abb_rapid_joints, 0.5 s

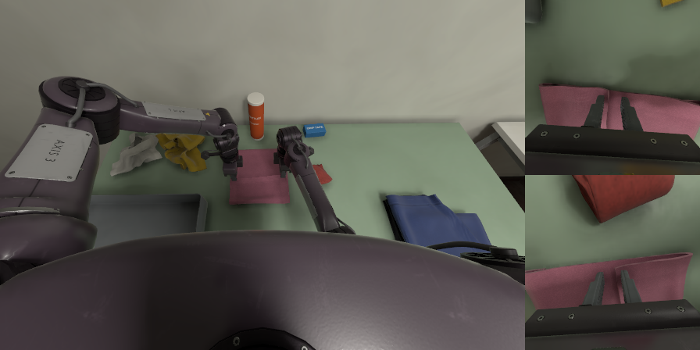R joints 14 -5 -16 81 0 -101 -74, 488 -88 25, -10 0 -100, -100 -1 10, 26. L joints 87 20 -124 81 -57 7 63, 472 122 26, -10 0 -100, 100 1 -10, 26. Torso joints 783. Base. Head 0 62. Camera 120 1 694, 47 0 -88, 0 -100 0
T_ROB_R: MoveAbsJ [13.7,-5.5,-16.0,81.1,0.5,-100.9,-74.4], vmax, fine, tool0;
T_ROB_R: g_MoveTo 26.4;
T_ROB_L: MoveAbsJ [86.5,20.0,-124.1,80.7,-56.9,7.0,62.7], vmax, fine, tool0;
T_ROB_L: g_MoveTo 26.1;
Set_torso [782.9];
Set_base [0.0,0.0,0.0];
Set_head [0.0,62.0];

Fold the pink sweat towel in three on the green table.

T_ROB_R: MoveAbsJ [14.3,-5.2,-16.4,80.0,0.5,-99.1,-74.1], vmax, fine, tool0;
T_ROB_L: MoveAbsJ [86.5,19.9,-124.8,80.5,-55.4,5.7,62.8], vmax, fine, tool0;
Set_torso [786.3];
Set_base [0.0,0.2,0.0];
